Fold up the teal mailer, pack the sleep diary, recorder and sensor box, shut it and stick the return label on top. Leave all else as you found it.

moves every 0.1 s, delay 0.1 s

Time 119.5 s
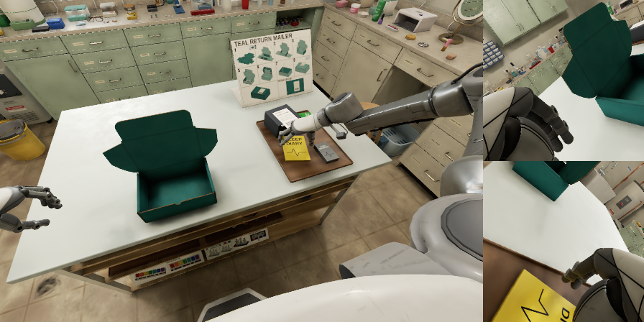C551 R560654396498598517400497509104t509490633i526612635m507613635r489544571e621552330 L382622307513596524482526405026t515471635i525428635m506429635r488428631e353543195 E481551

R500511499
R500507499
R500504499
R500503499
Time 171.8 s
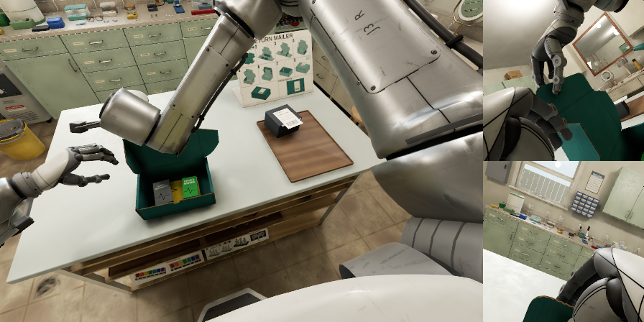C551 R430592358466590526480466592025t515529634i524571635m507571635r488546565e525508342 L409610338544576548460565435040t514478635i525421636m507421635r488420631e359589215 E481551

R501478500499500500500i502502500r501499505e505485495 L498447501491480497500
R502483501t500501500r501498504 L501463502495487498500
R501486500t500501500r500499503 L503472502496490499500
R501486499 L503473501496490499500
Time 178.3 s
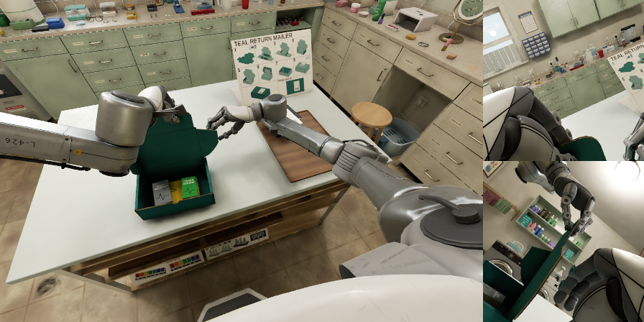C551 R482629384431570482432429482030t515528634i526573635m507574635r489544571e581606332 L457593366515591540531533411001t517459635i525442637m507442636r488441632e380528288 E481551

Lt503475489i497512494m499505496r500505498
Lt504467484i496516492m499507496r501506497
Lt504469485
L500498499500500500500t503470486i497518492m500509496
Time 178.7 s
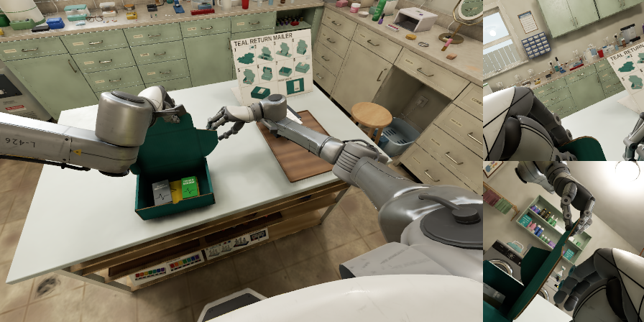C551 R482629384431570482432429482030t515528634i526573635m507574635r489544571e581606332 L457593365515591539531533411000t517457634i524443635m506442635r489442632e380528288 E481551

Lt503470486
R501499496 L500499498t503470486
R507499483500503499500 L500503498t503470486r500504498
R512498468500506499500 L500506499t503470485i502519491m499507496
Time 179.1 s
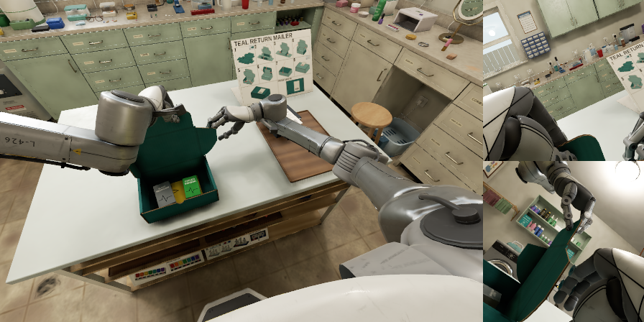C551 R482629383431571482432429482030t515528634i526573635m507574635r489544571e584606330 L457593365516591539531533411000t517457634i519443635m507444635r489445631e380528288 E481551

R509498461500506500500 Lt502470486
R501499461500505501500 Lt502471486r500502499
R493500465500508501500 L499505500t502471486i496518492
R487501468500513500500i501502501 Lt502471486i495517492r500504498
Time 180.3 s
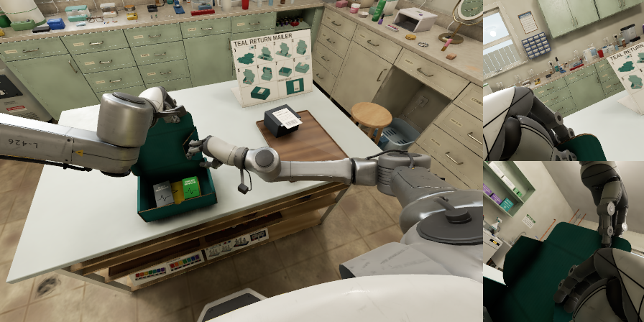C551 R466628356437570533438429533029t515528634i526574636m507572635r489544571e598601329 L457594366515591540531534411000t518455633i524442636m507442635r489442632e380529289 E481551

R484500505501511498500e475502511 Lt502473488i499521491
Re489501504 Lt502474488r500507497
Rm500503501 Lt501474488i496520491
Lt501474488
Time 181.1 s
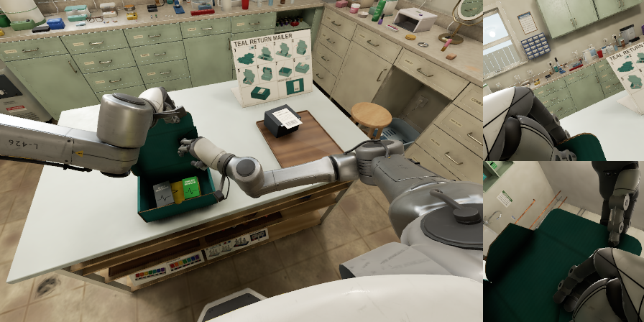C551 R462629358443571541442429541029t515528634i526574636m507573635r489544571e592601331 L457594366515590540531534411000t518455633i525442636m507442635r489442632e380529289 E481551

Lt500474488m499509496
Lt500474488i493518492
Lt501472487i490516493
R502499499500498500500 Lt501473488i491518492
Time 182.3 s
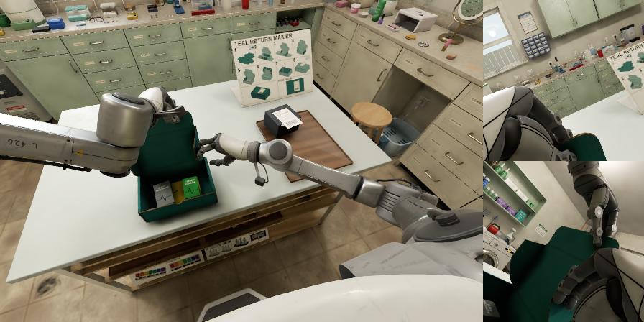C551 R479628358432571516431430517031t515528634i526574636m507575636r489544571e604620306 L457594366516591540531534411000t518455634i526442636m506442635r489442631e380529289 E481551

R516499511500489500500e494502502 Lt500474488
R524503517500487492500m500499500 Lt499474488
R534507527501485481500 Lt499474488
R526515537502484475500 Lt499474488
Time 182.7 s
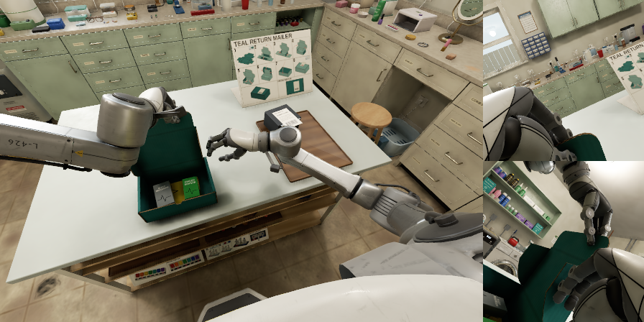C551 R488630364435576504424435503030t515528634i526574636m507574635r489544571e605613313 L457594366515591540531534411000t518455634i526442636m506442635r489442631e380529290 E481551

R508522544502484473500 Lt499474488
R488527545502484472500 Lt499474488
R477527543502484472500 Lt499474488
R481518528502489480500 Lt499474488
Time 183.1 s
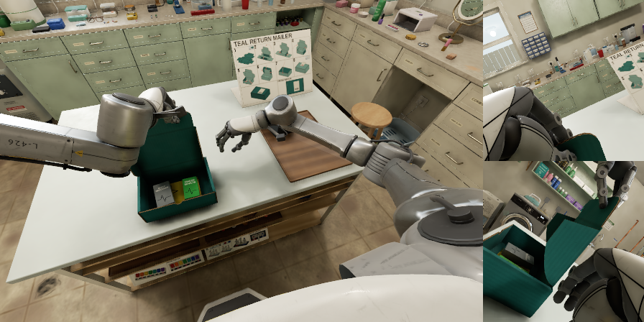C551 R490641381467594494408467481030t515528634i526574636m507574635r489544571e586596336 L457594366515591540531534411000t518455634i526442636m506442635r489442631e380529289 E481551

R492506511 Lt499474488
Lt499474488
Lt499474488
Lt499474488m500508496
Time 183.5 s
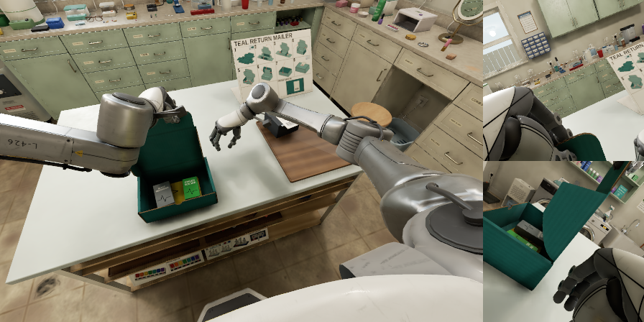C551 R488644386480598494406479475030t515528634i526574636m507574635r489544571e581593340 L457594366515591540531534411000t518455634i526442636m506442635r489442631e380529289 E481551

R498500499 Lt499476489i495518492m500508497
R483504493 Lt498480491i495516493m500506497
R465509486501499500500 Lt497482493i496515494m500506498r500506497
R452510481 Lt497484494m500505498
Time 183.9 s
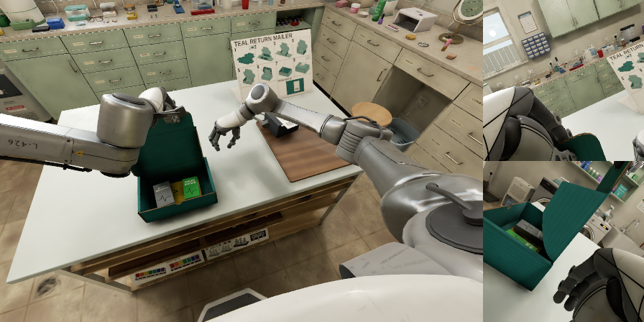C551 R483646384480598494406479475030t515528634i526574636m507574635r489544571e576595340 L457594366515591540531534411000t518455633i524442636m507442635r489442631e380529289 E481551

R450508480501499499500 Lt497485494r500505498
R458504478501499500500 Lt497485494i497514494m500504498
R470502476 Lt496486494i497513494r500504498
R484500481e492507497 L501503495506497502500t496486495
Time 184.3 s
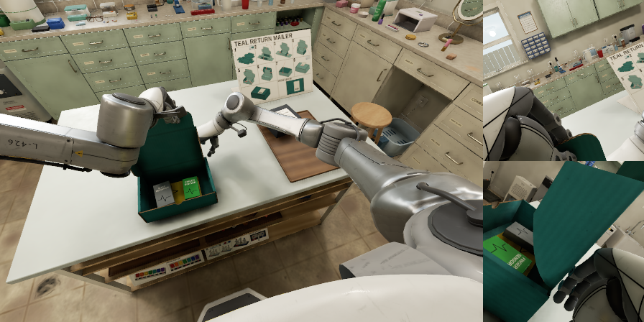C551 R465649376480598494406480473030t515528634i526574636m507574635r489544571e567597341 L458594366516590540531534411000t518456634i525442636m507442635r489442631e381529289 E481551

R494499491501500500500 L503502490515493505500t496486496m499503499
L505503487520494506500t496486495i498512495e511528515
L505505488521497506500t496486495e512529514
L505506489521499507500t496486495m500504498e512530513
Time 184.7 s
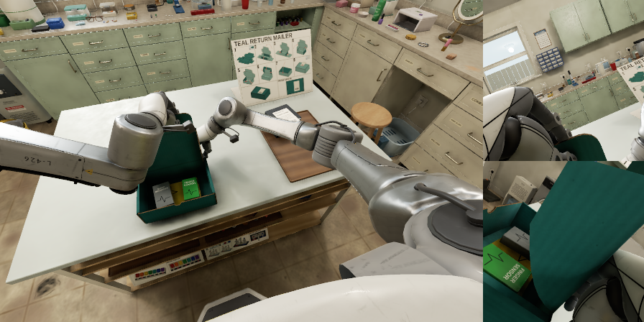C551 R462649373480598495406480473030t515528634i526574636m507574635r489544571e566597340 L458594363507581558534553422000t517457634i526442636m507442636r489441632e384537293 E481551

L505508489521500507500t496486495e512530513
L505510488522501508500t496487495e513534511
Ri499500499 L505512488521501508500t496487495e509542506
L505515488520502509500t496487495i496513495e505552499
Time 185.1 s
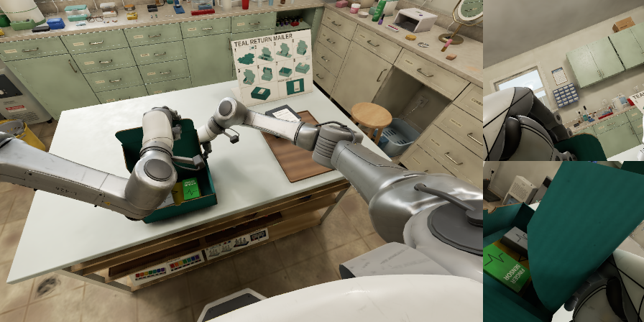C551 R462648373480598495406480473030t515528634i526574636m507574635r489544571e566597341 L460595359500560580527577442000t517456633i526441636m507442636r489441632e388551297 E481551

L504517488520502510500t496488496e502553494
L504520490520502510500t496488496i496514495e504552492
L503521493520502510500t496489496e503547490
Ri501500501 L502522497519502511500t496489496m499506497r500506497e503545487
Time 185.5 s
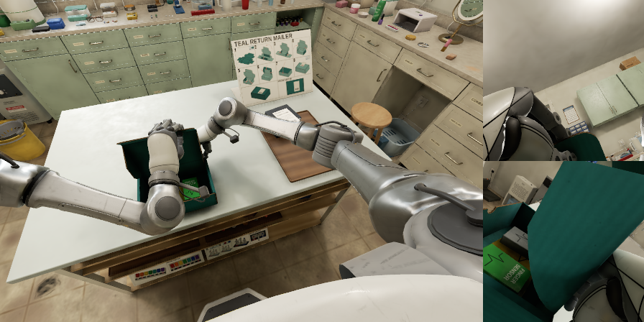C551 R462649373480598495406480473030t515528634i525573635m507574635r489544571e566598341 L461600355496535594514593466000t518455633i525441636m507441636r488441632e389571295 E481551

L501522500519501511500t496489496e503542486
L499523504518500512500t496489496r500504498e505539486
L498524507517499513500t496488496m500505498e506535487
L498518506511499510500t496487496e505523491
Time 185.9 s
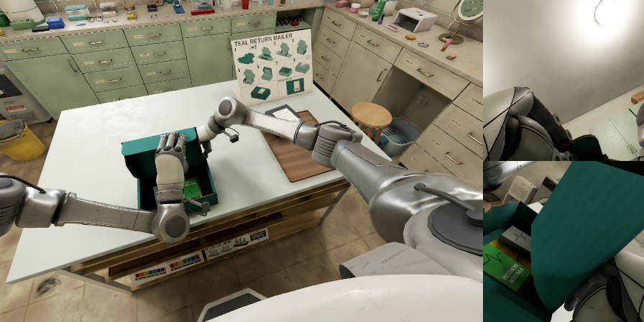C551 R462649373481598494406480473030t515528634i526574636m507574635r489544571e565597341 L461607355493508599498600492000t517457634i524442636m507442635r488443631e391587289 E481551

Lt497486495i498512495r500502499e502510496
Lt497485494m500504498r500501500
Lt497485494
L500501501t497485494
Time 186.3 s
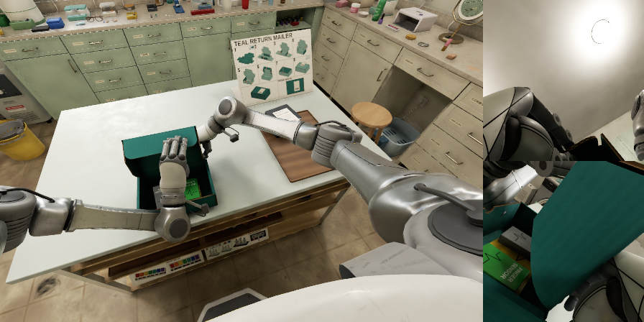C551 R462649373481598493406480473030t515528634i526574636m507574635r489544571e565597340 L461609356493500600491600499000t517458634i525443636m507442635r488444630e391589288 E481551

Lt497485494
Lt497485495m499503499
Lt497485495
L500500500499500500500t497487496i498510496
L501491497492500495500t499495498i499504498m500501499e491502491
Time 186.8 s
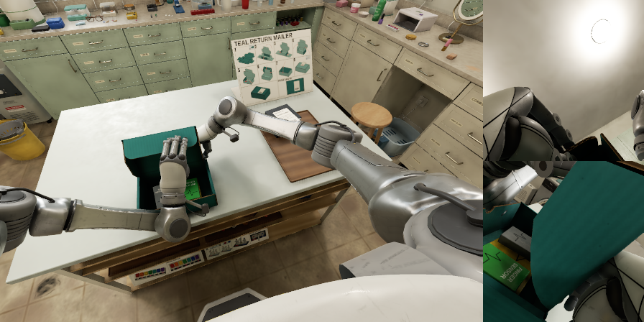C551 R462649373481598493406480473030t515528634i526574636m507574635r489544571e565597340 L461609356493501600492600499000t517458634i524443636m507442636r488444630e391589288 E481551

L502480492484501488500t500500499i500499500m501500500r500499500e483502484
L502474489480501485500t500501500m501499500e483497486
L502475490481500487500i500499500r500499500e487493492
L502476493481499490500t500501500i500499500m500499500r500499500e490489497
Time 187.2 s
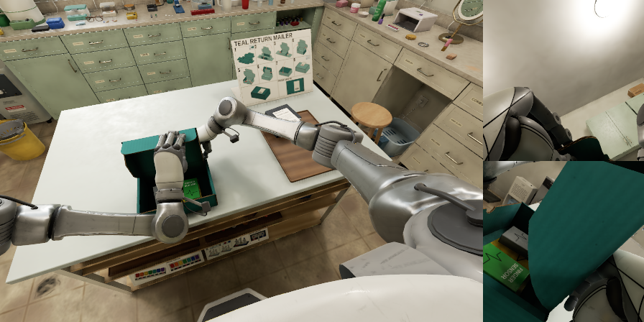C551 R462649373480598495406480473030t515528634i526574636m507574635r489544571e566597341 L462602353496527596509596473002t517460634i525442636m508441636r488442631e385588283 E481551

L502477495482499492500t500502500i500498500m500497500r500498500e492487500
L503475491482500494500t499506500i500493500m500493500r500494500e493486501
L504474487483501495500t500501500i500498500m499499500r500498500e495484503
L502474494481501493500t500502500i500496500m499497500r500497500e493480504
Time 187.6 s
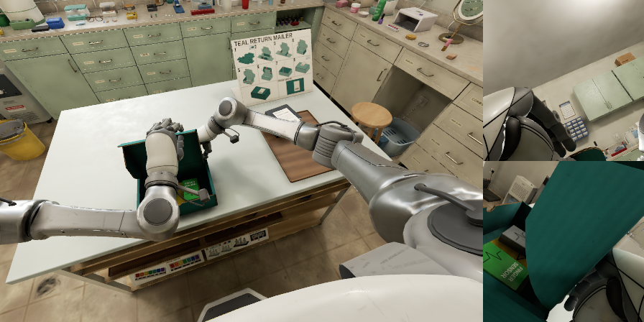C551 R462649373480598495406480473030t515528634i526574636m507574635r489544571e566597340 L463593349499552585518584449011t516464634i524437636m507436636r488438631e382582283 E481551

L497476506479501490500t499504500i500495500m500496500r500494500e490474502
L494478514477502489500t499508500i500491500m500491500r500490501e486470499
L492480516476502488500t498510500i500490500m500490500r500489501e486467498
L490487518477502488500t498511500i500489500m500489500r500489500e487469496
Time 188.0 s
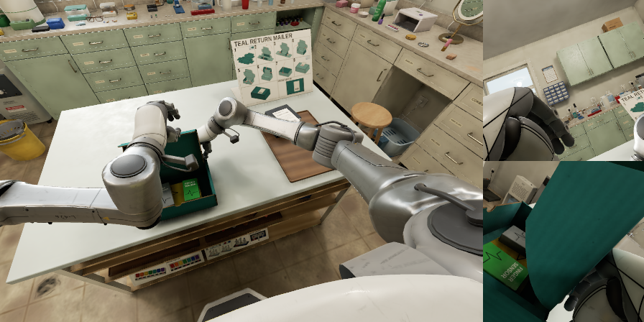C551 R462649373480598495406480473030t515528634i526574636m507574635r489544571e566597340 L461585353511577563528559424025t515470634i524429636m507429636r488429631e377570283 E481551

L488495520477501488500t498511500i500489500m500489500r500489500e487472494
L486503520476501488500m500492500r500492500e487475492
L485508519476502488500e489479492
L485511519477502488500e493482495
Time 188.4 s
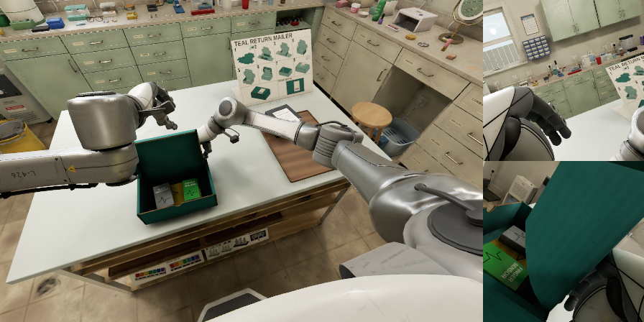C551 R462649373480598495406480473030t515528634i526574636m507574635r489544571e566597340 L457587360527590533532524409046t513481634i524418636m507418636r488418631e372560281 E481551

L486512520477501488500
L485512520476501488500
L486512519477501488500
L490507513485500492500
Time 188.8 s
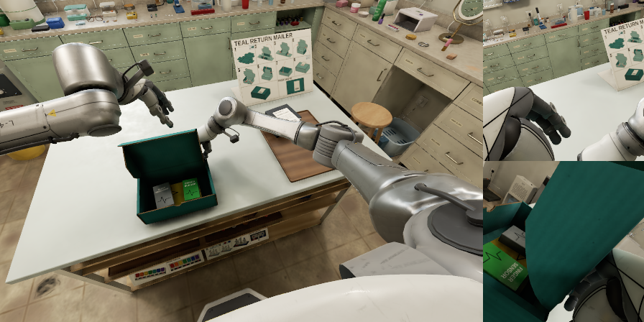C551 R462649373480598495406480473030t515528634i526574636m507574635r489544571e566597340 L452593367543590501531486406047t513481634i525418636m507418636r488417631e372553281 E481551

L496502505494500497500
hold
hold
hold
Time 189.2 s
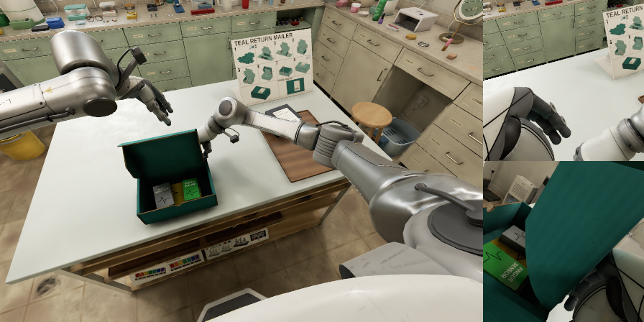C551 R462649373480598495406480473030t515528634i526574636m507574635r489544571e566597340 L451593368546589496530480407047t513481634i525418636m507418636r488417631e372553282 E481551

hold
L500500500
L501500501
L501500500
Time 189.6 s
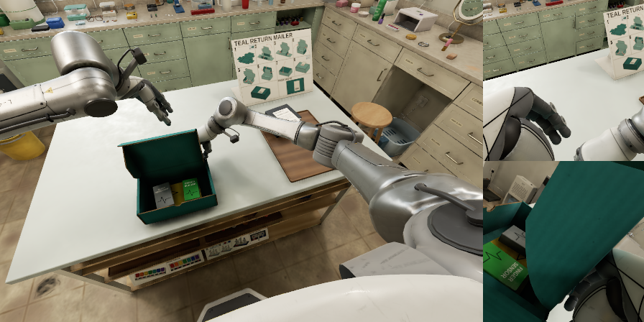C551 R462649373480598495406480473030t515528634i526574636m507574635r489544571e566597340 L451593368546589496530480407047t513481634i525418636m507418636r488417631e373553282 E481551

hold
hold
L505515479502500500500
L509530461503501500500t500499500
R500499498 L509532462e491524484
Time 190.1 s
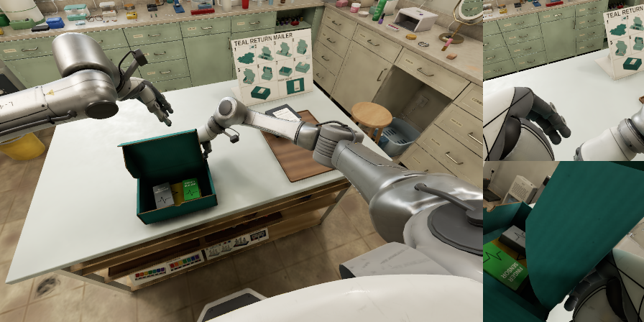C551 R462649372480598495406480473030t515528634i526574636m507574635r489544571e566597340 L452598363545589497530481407047t513481634i525418636m507418636r488417631e370558278 E481551

L507527475502500500500t500498500i500501500m500502500r500501500e496519490
L506525482504500502500
L506524482507500503500t500498500i500502500r500502500
L507521479512500504500
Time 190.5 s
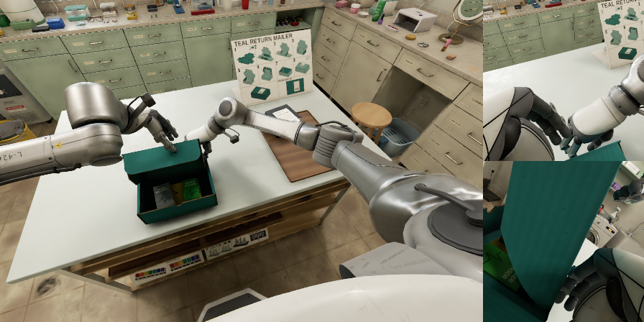C551 R462649373480598495406480473030t515528634i526574636m507574635r489544571e566598340 L455609353544590502530487406045t513481634i524419636m507419636r488418631e368566274 E481551

L507519477516500505500t501497500
L507519477519500506500
L507519479520500506500t501495500
L508520480520500506500t501495499
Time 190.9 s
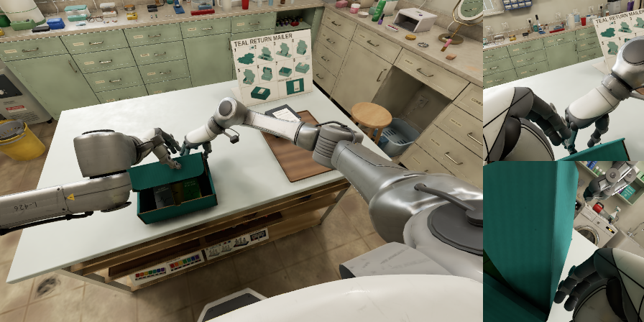C551 R462649373480598495406480473030t515528634i526574636m507574635r489544571e566598341 L457616345537590522530511405044t513481634i524420636m507420635r488419631e368583266 E481551

L507521481520500506500e508544475
L507522482521500506500e509541474
L506521485519500506500r501501500e510537474
L504515491512500504500e507524482
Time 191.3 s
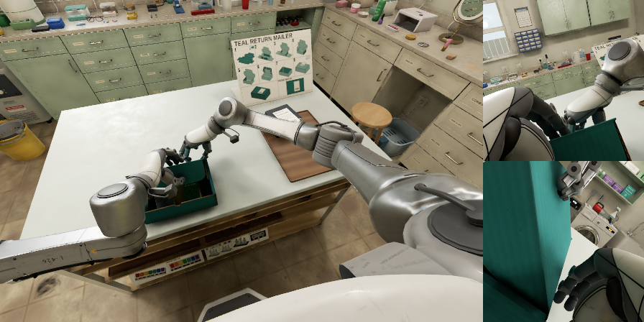C551 R462649373480598495406480473030t515528634i526574636m507574635r489544571e566597341 L460623339529583548528540413042t514478634i524420636m507419636r488419631e372599256 E481551

L502507497
Lm499501500
Lt500499501
hold
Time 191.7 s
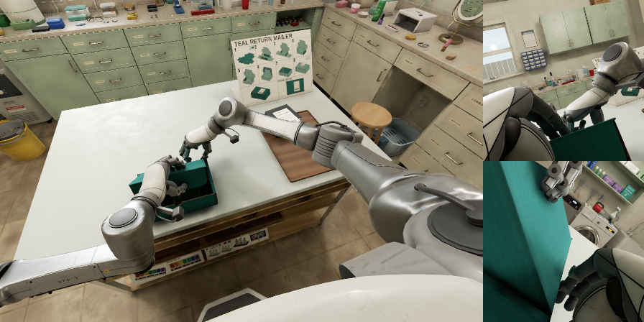C551 R462649373480598495406480473030t515528634i526574636m507574635r489544571e566598341 L460626337528580553527547416042t514478634i524420636m506419636r489418632e373602254 E481551

Lm500501499r500502499
L501502500502500501500
L503508498507499502500
L505515495512498504500r499502500
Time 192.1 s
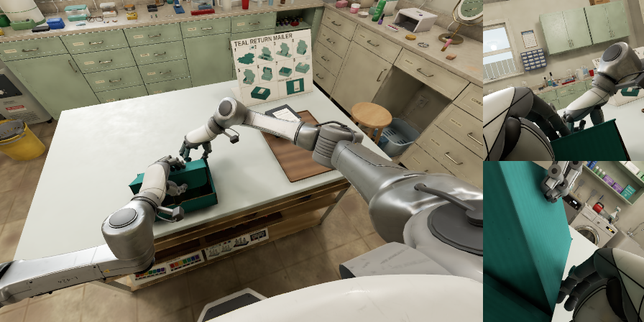C551 R462649373480598495406480473030t515528634i526574636m507574635r489544571e566597341 L461626337527579555527549417042t514479634i524420636m506420635r489419631e374604253 E481551

L506518492516498505500e512524486
L506519490517499506500t500499499i500499499m501500500r499500500e511521485
Ri500500499 L506520489516500506500t500500499m501499500e510518485
L507518488514500505500i500499500e510516487
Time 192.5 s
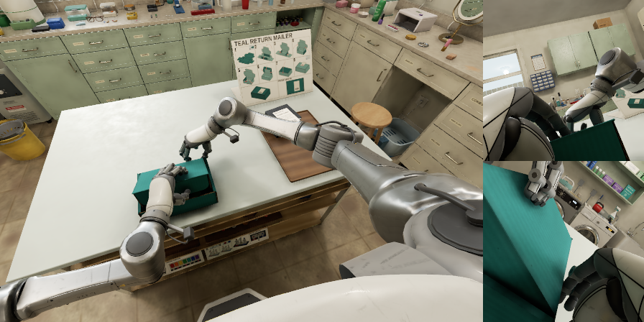C551 R462649373480598495406480473030t515528634i526573636m507574635r489544571e566597341 L462632334520567571524567430043t514479634i524420635m507419635r488418631e378613246 E481551

L508510489506499503500t500503500i500496501m500496501r501497500
Ri500501500 L509501492496497501500i500497500r501498500
L509499495490496501500t499508500i500495500m499494500r501495500
Ri500501501 L506501495488496501500t499505501i500499500m499499500r501500500
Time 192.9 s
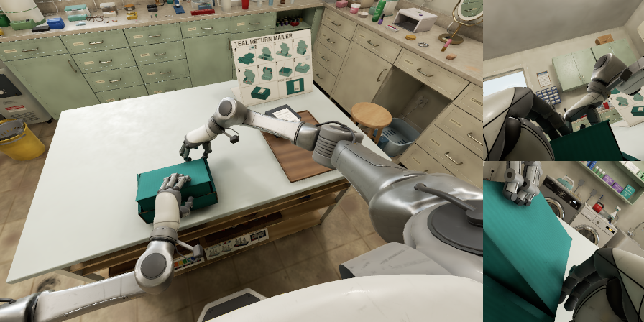C551 R462649373480598495406480473030t515528634i526573635m507574635r489544571e566598341 L465635331516565574523571433048t514480634i525416635m507415636r489414631e383618245 E481551

L505504494486495502500t499505500i500497500m500497499r500498500
L505507493483494503500t500502500e515508512
L506510493481494503500t499504500i500495500m500496499r500496500e517508516
L505512494481494504500t499506500i500493500m500494500r500494500e518508515
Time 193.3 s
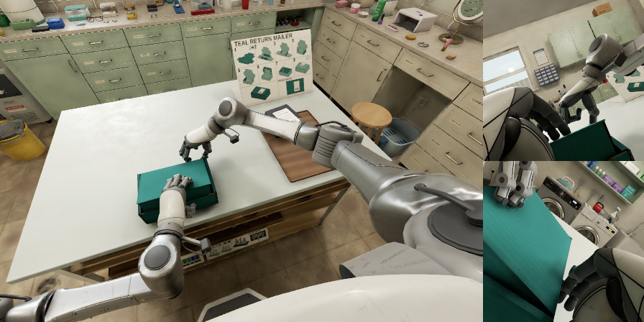C551 R462649373480598495406480473030t515528634i526574636m507574635r489544571e566598341 L466638328509580559527556421059t513486634i525413635m507409635r489409631e388621248 E481551

L505515495483495504500m500495500e517508513
L504516496486497503500r500498500
L502511498492498502500r500501500
Lm500502500
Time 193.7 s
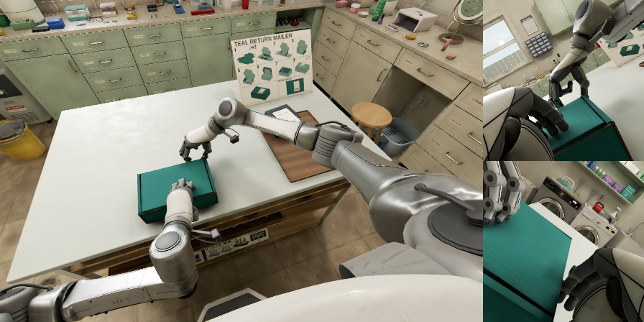C551 R462649373480598495406480473030t515528634i526574636m507574635r489544571e566597341 L468645326502591541529539413071t512492634i525406635m507402635r489404631e393624252 E481551

hold
Lm499504501
R504497501500499500500t500498500i500501500m500502500 L500498499t500498500i500502500m499502501r500502500
R522488510502498499500i500502500 L500482500t501495500i500505500m499505500r500505500
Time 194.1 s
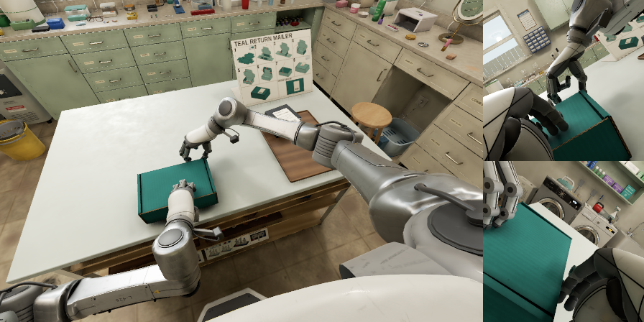C551 R462649373480598495406480472031t515527634i526574636m507574635r489544571e566597341 L468645326501592540530538412071t512492634i525407635m507402635r489406631e394624252 E481551

R542477519506495498500 L498465500t501492500i500508500m500508500r500508500e499492515
R550469516515488496500 L492458501t502490500i500510500m500510500r500510500e493486517
R548467505523481493500 L484462503499501501500t502490500i500511500m500511500r500511500e485482512
R544464493527478491500 L475473505498506503500t502490500i500511500m500511500r500511500e472474503
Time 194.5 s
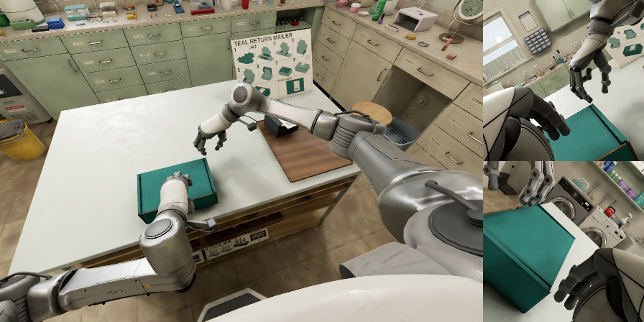C551 R480638379485598512411492455034t514526634i526576636m507575635r489544571e580587343 L464630326501592539529537412049t513481634i525418635m506414635r489417631e390619257 E481551

R541463484527477491500 L470484506497512505500t501491500i500510500m500511500r500511500e459465495
R541464479527476490500 L470491506495516506500t501492500i500505500m500511500r500505500e453457490
R542466479528476490500 L472493506494519507500t500498500i500503500m500505500r500504500e455452489
R548472485528477491500 L473494505494520508500t500498500m500504500e457448488
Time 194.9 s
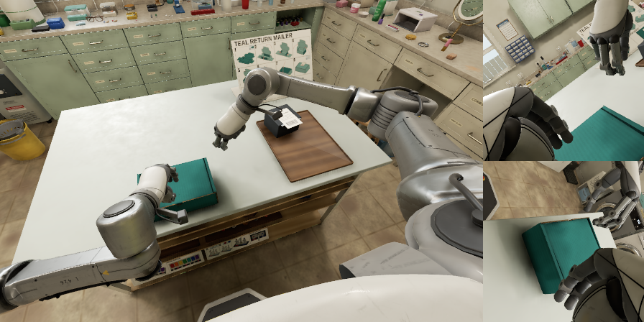C551 R498623374487587547432527432034t514526634i526576636m507575635r489544571e599571342 L452626329501595533506532406028t515472634i525427635m506427635r489427631e374603254 E481551

R553480493527477491500 L473495505494521508500t500498499i500504499m500501499
R556489503527477490500 L474494506494521507500t500501500i500501500m500501500
R557498510527477490500 L474494506493520507500t500499500i500501500
R557503515528477491500 L473495506493520508500t500493499i500503500m500502500
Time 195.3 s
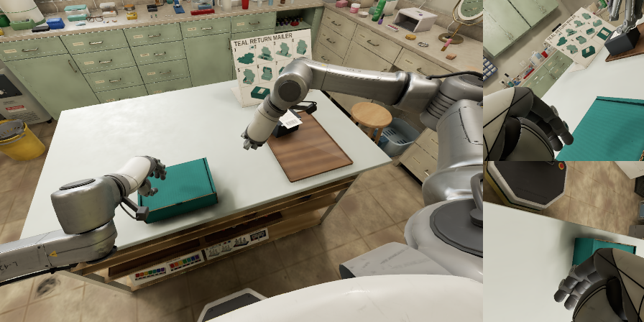C551 R520617376477565573461562432034t514526634i526576636m507576635r489544571e619559332 L441624332498597524475522406027t515472634i525429635m506428635r489428631e360580250 E481551

R557504517528477491500 L473495506494521508500t500500501i500499500m500501500
R557504517528477491500 L473495506494521507500t500501500
R557503517528477491500 L473495506493520507500
R556504518528477491500 L473495506493520507500t500501500
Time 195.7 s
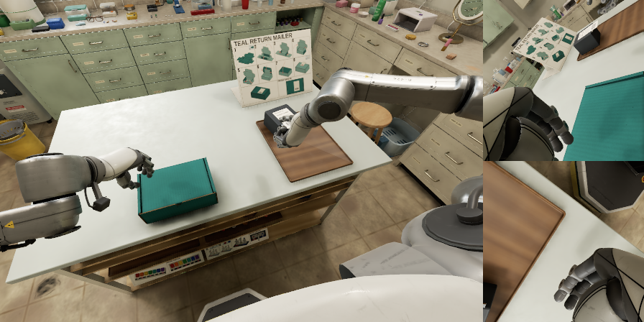C551 R543618384457537582490589455034t514526634i526576636m507576635r489544571e635550315 L430622334492598516446509417025t515470634i525428635m506429635r489428631e354560248 E481551

R555504519527478492500 L474495506494520507500
R550506517521483493500e514483476 L477495505494518507500e503455511
R544507516515488495500e509495483 L480495504495515506500
R537513518512492497500e509514486 L480496504495514506500
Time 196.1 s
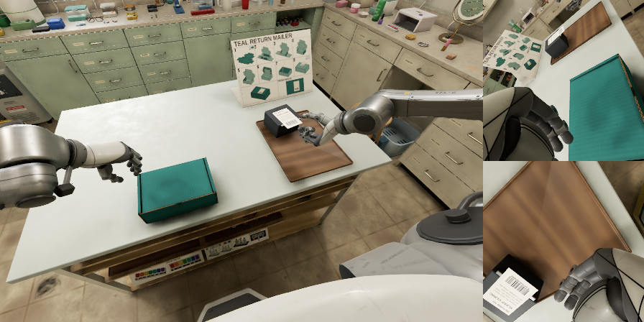C551 R563619391438518577507598483034t514526634i526576636m507576635r489544571e642543303 L420620337486598511425497433026t515471634i525428635m506429635r489428631e354542250 E481551

R527531521508496499500e504540495 L477497504494516507500
R515547522e497558503 L478495505494517507500
R501550519 L487497503496511504500
R494539513500501500500 L495498500498504502500
